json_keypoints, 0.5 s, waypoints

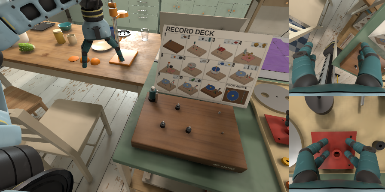R 609 -335 42, 5 -25 -97, -98 -21 0, 40, tips 19 -28 131, 19 28 131, -19 28 131, -19 -28 131. L 468 379 215, -1 1 -100, 71 -70 -1, 112, tips 19 66 131, 19 -66 131, -19 -66 131, -19 66 131. Base. Camera 126 37 491, 62 31 -72, 45 -89 0
{"right": {"points": [603.3, -304.8, 157.8, 638.7, -328.8, 41.8, 580.0, -341.2, 41.9], "thumb": [18.6, -28.0, 131.0], "index": [18.6, 28.2, 131.0], "middle": [-18.6, 28.0, 130.8], "ring": [-18.6, -27.9, 131.3]}, "left": {"points": [468.6, 378.5, 334.6, 514.8, 332.8, 214.1, 421.2, 425.5, 215.1], "thumb": [18.6, 66.1, 131.0], "index": [18.6, -66.1, 131.0], "middle": [-18.6, -66.1, 131.0], "ring": [-18.6, 66.1, 131.0]}, "base": [0.0, 0.0, 0.000]}

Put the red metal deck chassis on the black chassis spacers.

{"right": {"points": [603.5, -304.9, 157.7, 625.8, -331.6, 41.7, 593.4, -338.5, 41.8], "thumb": [18.6, -14.1, 128.7], "index": [18.6, 11.1, 128.2], "middle": [-18.6, 11.2, 128.1], "ring": [-18.6, -9.9, 127.7]}, "left": {"points": [468.9, 378.4, 334.5, 515.0, 332.7, 214.0, 421.4, 425.4, 215.0], "index": [18.6, -66.2, 131.0]}, "base": [0.0, -0.1, 0.000]}
